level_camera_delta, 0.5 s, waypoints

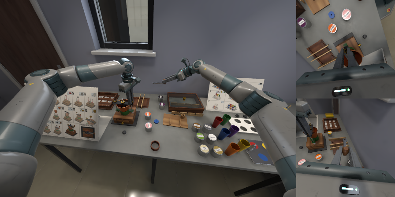R 131 369 701, -72 57 39, 48 0 88, 27. L -124 452 543, 0 100 0, -48 0 -88, 13. Base. Camera 640, 0 62 79, 100 0 0

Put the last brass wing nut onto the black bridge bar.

R500501500500500500473 L500501500500650500488 B500500500
